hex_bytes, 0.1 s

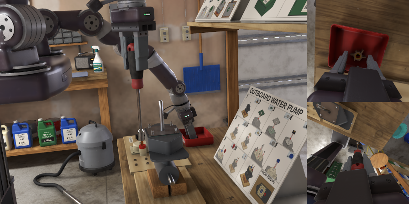R -47 101 806, -1 100 0, 68 1 -73, 32. L 127 502 1463, 24 97 9, 15 6 -99, 60. Base. Camera 533, -2 23 97, 100 7 0

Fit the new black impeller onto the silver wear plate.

800800800800800800C238257FB7678008008005BA800800800
